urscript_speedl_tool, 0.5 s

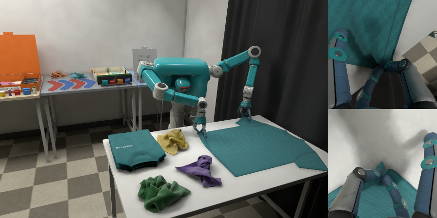R 272 793 1497, 0 100 -1, 93 0 37, 0, tips 0 -7 121, 84 0 118, 0 6 121, -84 0 118. L 672 783 1780, -1 100 0, -93 -1 -36, 0, tips 0 6 121, 75 0 122, 0 -6 120, -76 0 122. Base. Camera 1615, 1 39 92, 100 -3 0

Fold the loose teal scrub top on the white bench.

speedl(in_tool([0.001, 0.000, -0.021, 0.00, 0.00, 0.00]), a=5) # right
rq_move(255) # right
set_thumb([0.000, 0.000, 0.000]) # right
set_index([-0.018, 0.000, 0.010]) # right
set_middle([0.000, 0.000, 0.000]) # right
set_ring([0.018, 0.000, 0.010]) # right
speedl(in_tool([0.000, 0.000, 0.000, 0.00, 0.00, 0.00]), a=5) # left
rq_move(255) # left
set_thumb([0.000, 0.000, 0.000]) # left
set_index([0.000, 0.000, 0.000]) # left
set_middle([0.000, 0.000, 0.000]) # left
set_ring([0.000, 0.000, 0.000]) # left
set_base([0.000, 0.000, 0.000])
